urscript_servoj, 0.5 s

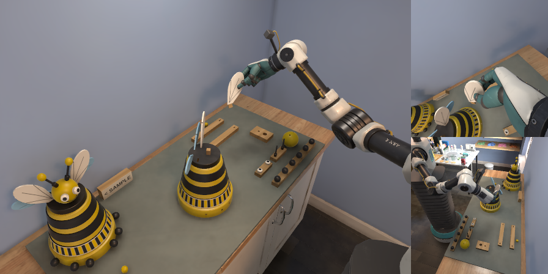R joints 51 53 70 58 -81 63, 581 -562 367, 50 65 -57, 59 -74 -33, 0, tips 15 39 124, 23 54 125, 6 54 125, -10 43 56, -22 42 51. Torso joints 443. Base. Camera 327 398 928, 29 -72 -63, -93 -37 -1
servoj([0.8817, 0.9188, 1.2228, 1.0086, -1.4076, 1.1015])
rq_move(255)
set_thumb([0.015, 0.039, 0.124])
set_index([0.023, 0.054, 0.125])
set_middle([0.006, 0.054, 0.125])
set_ring([-0.010, 0.043, 0.056])
set_little([-0.022, 0.042, 0.051])
set_torso([0.443])
set_base([0.000, 0.000, 0.0000])

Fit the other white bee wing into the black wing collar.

servoj([0.8844, 0.9183, 1.2172, 1.0082, -1.4075, 1.0977])
set_thumb([0.018, 0.058, 0.116])
set_index([0.021, 0.044, 0.121])
set_middle([0.005, 0.044, 0.120])
set_ring([-0.010, 0.043, 0.055])
set_base([0.047, 0.152, -0.1159])
